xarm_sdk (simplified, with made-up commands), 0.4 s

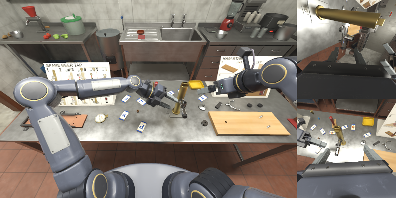R 389 -269 333, 59 16 -79, 26 -97 0, 110. L 412 -120 208, -10 -86 -50, 4 -51 86, 49. Base. Head 0 49. Camera 50 -1 658, 66 0 -75, 0 -100 0
right.set_servo_cartesian([388.6, -268.6, 333.4, -179.9, -38.0, 14.9])
right.set_gripper_position(850)
left.set_servo_cartesian([412.1, -120.3, 207.9, 120.4, 4.9, -3.5])
left.set_gripper_position(380)
base.move(0.0, 0.0, 0.0)
head.move(0.0, 48.8)

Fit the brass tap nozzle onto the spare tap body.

right.set_servo_cartesian([389.1, -268.5, 333.3, -179.9, -38.0, 14.9])
left.set_servo_cartesian([500.5, -41.8, 217.8, 141.5, 4.5, 6.7])
base.move(-0.2, 0.0, 0.0)
head.move(-0.2, 48.7)
